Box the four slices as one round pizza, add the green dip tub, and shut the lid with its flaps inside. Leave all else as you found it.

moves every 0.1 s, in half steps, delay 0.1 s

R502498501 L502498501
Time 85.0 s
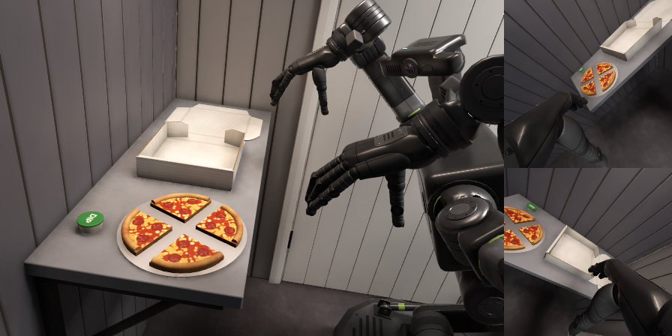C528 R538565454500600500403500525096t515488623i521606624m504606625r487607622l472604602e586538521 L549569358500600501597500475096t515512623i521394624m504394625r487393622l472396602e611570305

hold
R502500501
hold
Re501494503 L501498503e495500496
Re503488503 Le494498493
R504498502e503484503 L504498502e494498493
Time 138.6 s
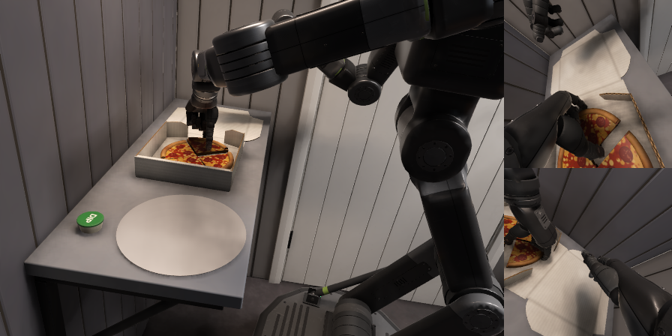C528 R502580518500600500400500508000t565596580i523580605m505584611r487578606l468569591e595566525 L485603475504598480520480404054t515500625i515406626m506457568r490459561l478460555e507528389

L505500477
L504490486503500501500
L501474496505500502500
L498446494505496507500t500502499i500497499m500500506r500501505l501501505
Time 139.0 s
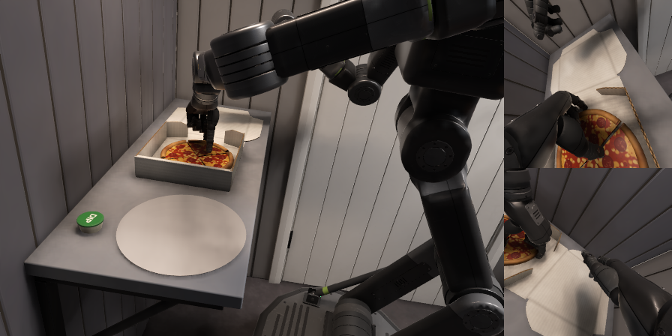C528 R502580518500600500400500508000t565596580i523580605m505584611r487578606l468569591e595566525 L485601473503598482520482404053t515500625i515408626m506457568r490459561l478460555e506528385

L493426481502492512500t500501499i500498499e480458467
L476438443501486516500t500495499i500504499e482458436
L455464406500484519500t500490500i500510500l500500501
L438486377498482520500t500495500i500504500m500500499r500500499l500500499
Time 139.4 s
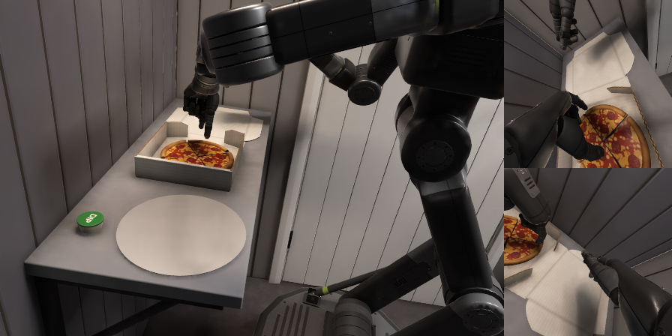C528 R502580518500600500400500508000t565596580i523580605m505584611r487578606l468569591e596566525 L481590463494598482530485406047t515496624i515411625m506457574r490460566l479461560e504521373

L432492371498484520500i500501500m500499500r499500500l500501500
L431496369500484519500t499500500i500501500m500500501l500501500
L431496369501484521500t500496500i501505500m500500499r500500499l500500499e524482399
L432496371499482522500t500498500i500502500m500501500r500500501l500499500
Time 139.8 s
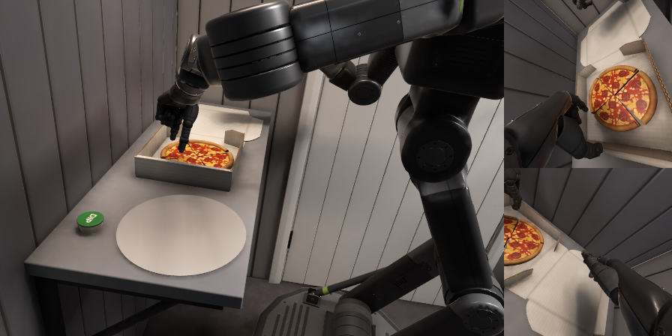C528 R502580517500600500400500508000t565596580i523580605m505584611r487578606l468569591e596566525 L468589435483596480543489410043t515494624i515415625m506456574r490460566l479461559e509518351

L433496373499484522500t500498500i500502500r501500500
L433496373498484520500t500496500i500504500m500500498r500499499l500500499
L432496371499484522500t500499500i500502500m500499500r500499500l501500500
L433496373499482522500i500499500r500500501e536484439
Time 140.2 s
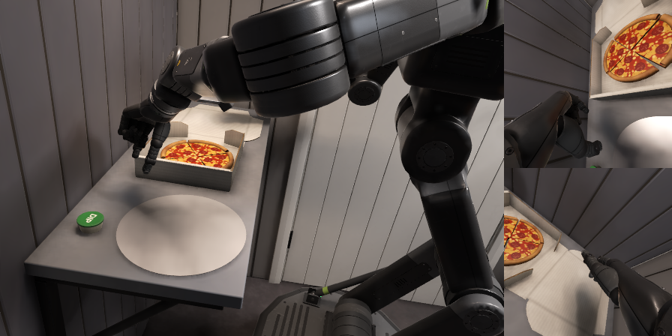C528 R502580517500600500400500508000t565596580i523580605m505584611r487578606l468569591e595566525 L455588408471593476554495416037t515490624i515419625m506457573r490459565l479461559e518515335

L436498378498484520500m500500502l500500501
L446506398500486517500
L461522425500490513500
L477540459
